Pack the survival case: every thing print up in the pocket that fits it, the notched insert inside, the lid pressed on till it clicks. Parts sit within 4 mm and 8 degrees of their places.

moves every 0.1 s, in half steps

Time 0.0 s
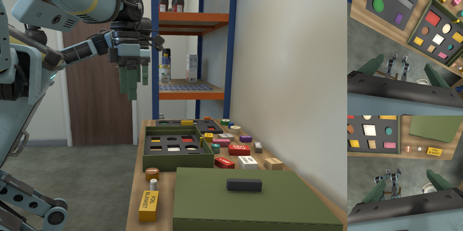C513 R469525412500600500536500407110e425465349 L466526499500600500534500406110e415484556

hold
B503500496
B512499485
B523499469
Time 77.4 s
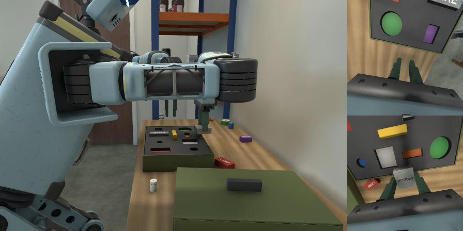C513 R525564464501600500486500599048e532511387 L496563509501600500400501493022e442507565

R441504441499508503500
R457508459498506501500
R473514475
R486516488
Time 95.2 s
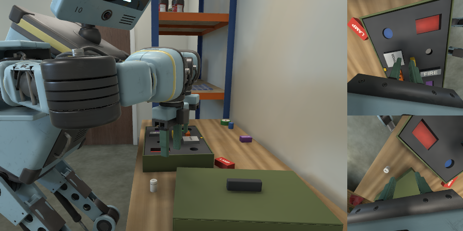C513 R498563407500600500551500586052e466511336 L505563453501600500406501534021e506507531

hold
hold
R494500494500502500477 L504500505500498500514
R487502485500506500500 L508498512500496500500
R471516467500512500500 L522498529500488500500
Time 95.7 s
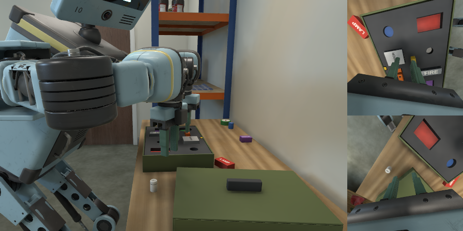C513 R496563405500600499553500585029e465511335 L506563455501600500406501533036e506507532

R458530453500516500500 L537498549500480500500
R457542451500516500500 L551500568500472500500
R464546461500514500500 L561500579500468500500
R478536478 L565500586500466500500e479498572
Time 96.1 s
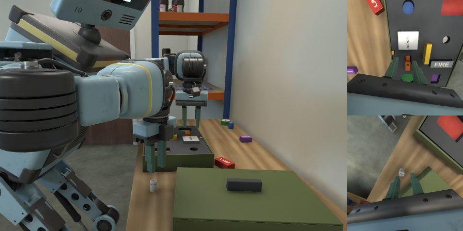C513 R488570396501600500562500579029e454516326 L514563466501600500401501517035e503508545

R491520490 L566500588500464500500e477496566
R497508499 L565500586500464500500e478500555
R500504500 L565500586500466500500e479506551
Re503498501 L565500586500466500500e479502545
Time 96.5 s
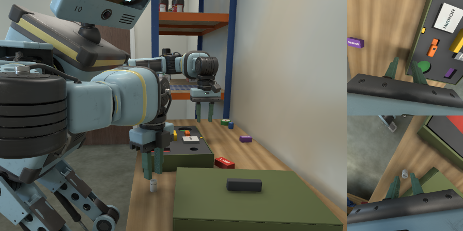C513 R487575394501600499563500578029e452517325 L531562488501600500401501486035e498508558

L563502585500466500500e481504538
L565498586499464498500e483496531
L564502587502464499500e486500523
L565498584502466499500
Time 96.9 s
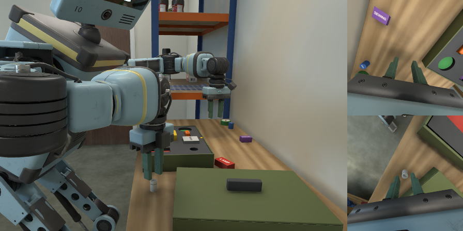C513 R487575394501600499563500578029e452516325 L545563507500600500408500460035e494508565

R500500500 L565500584500466500500
L565502586499466498500
L565508584499466498500
L561522579500468500500
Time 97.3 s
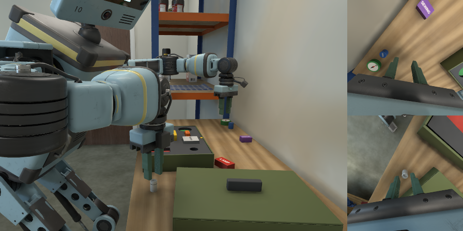C513 R487575394501600499563500578029e452516325 L558563524500600500420500440035e493510567

L557534572502470499500e513510481
L543542556502476499500
L528544535499486498500
L514534517499494498500
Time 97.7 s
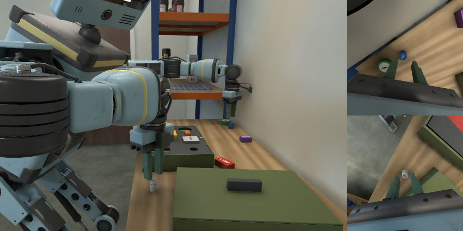C513 R487575394501600499563500578029e452516325 L569572539500600500434500424035e495514563

L506518504
hold
L501502497
hold
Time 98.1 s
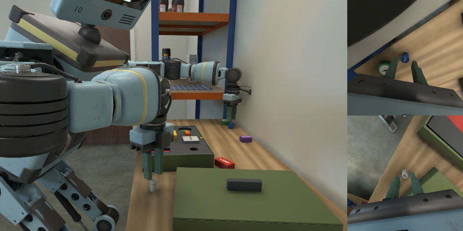C513 R487574394501600499563500578029e452516325 L570575540500600500435500424035e496515563

hold
hold
R499512498 L500512500
R501524497 L500524500
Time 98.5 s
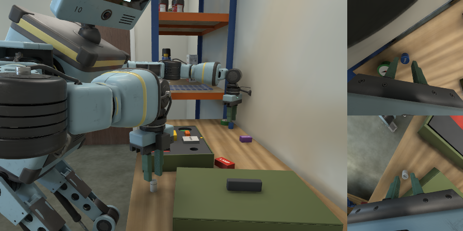C513 R487575394501600499563500578029e452517325 L570576540501600500435500424035e496516563

R501530497 L500532500
R500530500 L501530502
R500522500 L501522502
R500510500 L500510500
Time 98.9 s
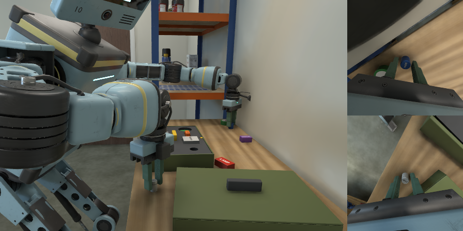C513 R487582394501600499563500578029e452520325 L570582540501600500435500424035e496518562

hold
hold
R500500500500500500487 L500500500502500499487
hold
hold
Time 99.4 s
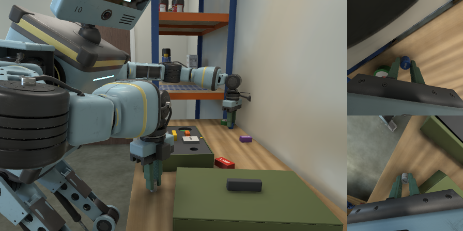C513 R487582394501600499563500578017e452520325 L570582540501600501435501424024e496519562

hold
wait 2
L499492498
L499480496
L491464486
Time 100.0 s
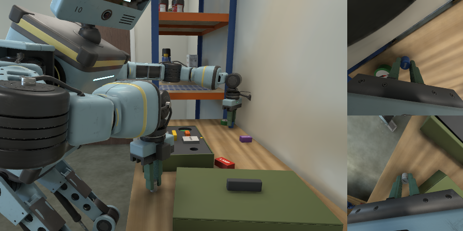C513 R487582394501600499563500578017e452520325 L570580540501600501435501424024e496518562

L485452471e495472510
L473444450e498468507
L463444430e496472506
L457450417e501474497
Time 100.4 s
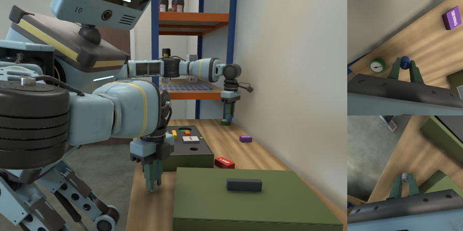C513 R487582394501600499563500578017e452520325 L564568529501600501435501424024e495512564

L453462412499500503500
L452476410
L453492412
L452500410
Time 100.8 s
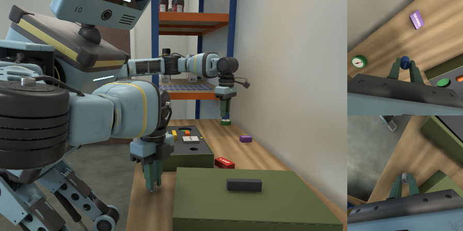C513 R487582394501600499563500578017e452520325 L554563509501600500435501424024e496509561

L452502410e517496467
L452500408e519492460
L452500410e518496458
L452500410e519498454
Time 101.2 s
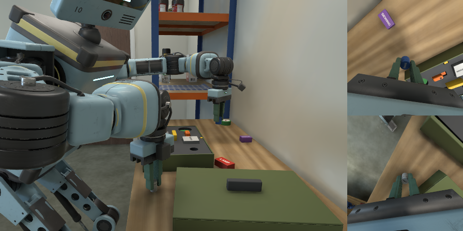C513 R487582394501600499563500578017e452520325 L543563489501600500435501424024e500508554

L452500410e519496448
L452500410
L454500410500500500500
L452502410
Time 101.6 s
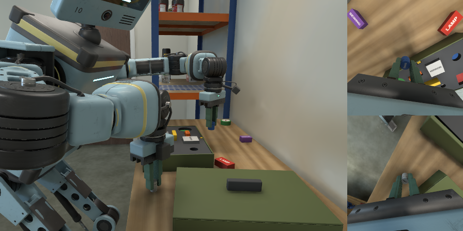C513 R487582394501600499563500578017e452520325 L533563469501600500435500424024e504508541

L453500412
L452500410e508492428
L452500410
L456500415
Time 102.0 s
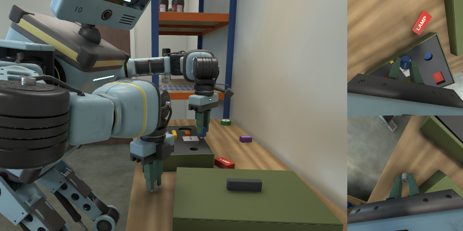C513 R487582394501600499563500578017e452520325 L523563452500600500435500424024e506507525

L462504426
L472512444
L480522462
L490522482
